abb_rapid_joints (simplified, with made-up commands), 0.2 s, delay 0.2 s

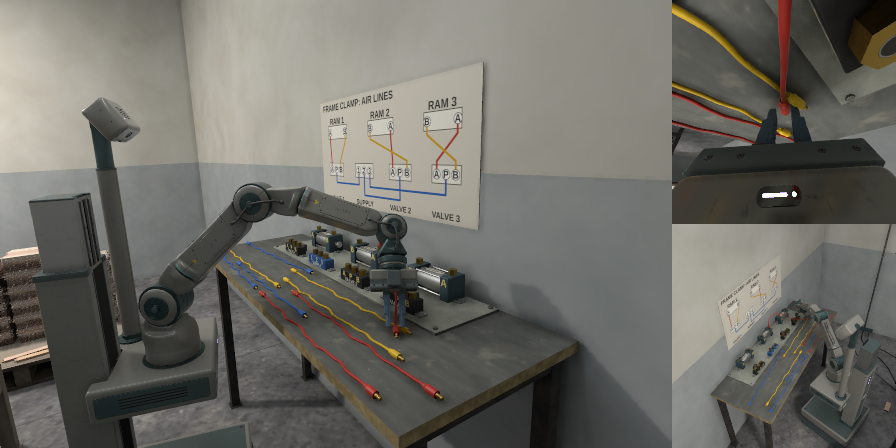R joints 20 40 -3 69 -30 72 -81, 590 -338 29, -19 -47 -86, 93 -38 1, 20. Torso joints 289. Base. Camera 241 -1088 429, 27 94 -20, 96 -29 -4
MoveAbsJ [20.2,40.4,-3.4,69.3,-29.7,72.1,-80.9], v10, fine, tool0;
g_MoveTo 20.0;
Set_torso [288.7];
Set_base [0.0,0.0,0.0];

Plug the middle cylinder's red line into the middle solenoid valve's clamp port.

MoveAbsJ [20.1,38.1,-3.6,74.6,-29.9,69.9,-79.8], v150, fine, tool0;
g_MoveTo 19.6;
Set_base [0.0,0.0,-0.1];
